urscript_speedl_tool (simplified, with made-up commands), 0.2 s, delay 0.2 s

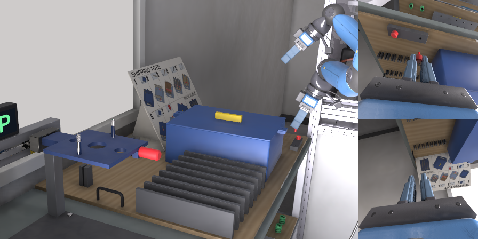R 411 232 1561, -59 76 28, -42 0 -91, 16. L 432 440 1410, -35 92 16, -40 1 -92, 15. Base. Camera 549, 1 30 95, 100 -3 0

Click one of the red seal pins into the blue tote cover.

right: speedl(in_tool([0.082, 0.018, 0.048, -0.01, 0.27, 0.01]), a=5)
right: rq_move(169)
left: speedl(in_tool([-0.260, 0.114, -0.074, 0.00, 0.00, 0.00]), a=5)
left: rq_move(254)
set_base([0.000, 0.000, 0.00])
